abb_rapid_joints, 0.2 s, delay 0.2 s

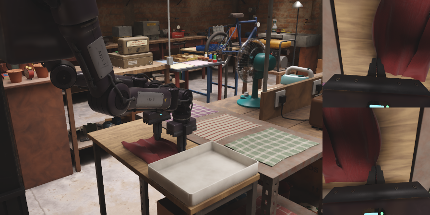R joints 16 -6 -17 63 7 -79 -79, 506 -85 14, -1 0 -100, 100 -1 -1, 2. L joints 18 -2 -19 61 -19 -78 -53, 508 76 14, 0 -1 -100, -100 1 0, 2. Torso joints 942. Base. Camera -176 -902 526, 56 77 -30, 80 -59 -3
T_ROB_R: MoveAbsJ [15.6,-6.4,-16.8,62.6,7.2,-79.5,-78.8], vmax, fine, tool0;
T_ROB_R: g_MoveTo 1.9;
T_ROB_L: MoveAbsJ [18.4,-2.4,-19.0,60.7,-19.1,-77.8,-53.0], vmax, fine, tool0;
T_ROB_L: g_MoveTo 1.9;
Set_torso [941.6];
Set_base [0.0,0.0,0.0];

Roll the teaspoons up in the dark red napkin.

T_ROB_R: MoveAbsJ [10.0,-3.8,-19.9,74.7,8.4,-81.9,-77.8], vmax, fine, tool0;
T_ROB_R: g_MoveTo 0.0;
T_ROB_L: MoveAbsJ [12.7,-0.1,-20.3,73.3,-19.7,-80.7,-51.0], vmax, fine, tool0;
T_ROB_L: g_MoveTo 0.0;
Set_base [0.0,0.2,0.0];
